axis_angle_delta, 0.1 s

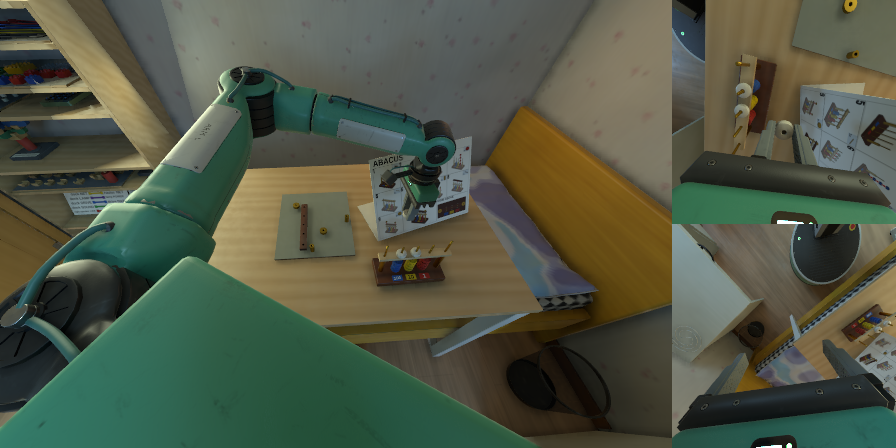R 375 -419 463, 0 0 -100, 0 100 0, 110. L 584 43 195, 0 1 -100, 82 57 0, 25. Base. Head 27 51. Camera 123 33 657, 56 29 -78, 45 -89 0

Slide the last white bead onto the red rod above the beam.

right position: 0.0 0.0 0.0
left position: -1.7 -4.7 0.1; rotation: 0.03 0.03 -1.00 2.0; gripper: 0.0
base: 0.0 0.0 0.0
head: -0.2 0.0
